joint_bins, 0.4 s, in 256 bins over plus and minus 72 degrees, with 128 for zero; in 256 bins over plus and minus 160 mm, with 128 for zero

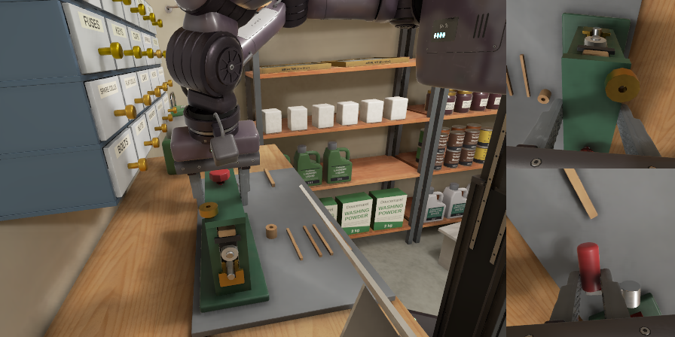R joints 97 22 -126 70 -56 16 -105, 594 -169 76, 5 4 -100, -92 40 -3, 20. L joints 98 25 -109 69 -67 22 48, 596 106 166, 0 -25 -97, 100 0 0, 55. Torso joints 843. Base. Camera 596 495 371, -12 -92 -38, -99 16 -7

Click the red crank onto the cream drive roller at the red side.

126 119 126 113 129 136 97 0 129 128 128 128 127 128 128 105 125 128 128 128
